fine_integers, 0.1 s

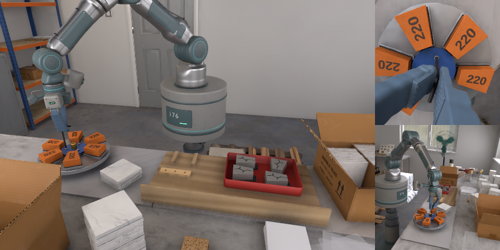R 627 -209 937, -1 -1 -100, -75 -67 2, 4. Base. Camera 1157 610 1353, -79 -44 -42, -49 87 -1
62703,-20902,93725,28499,-12777,-97,399,0,0,0

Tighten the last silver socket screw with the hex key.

62883,-20796,93578,25617,-18035,-119,0,15,3,1
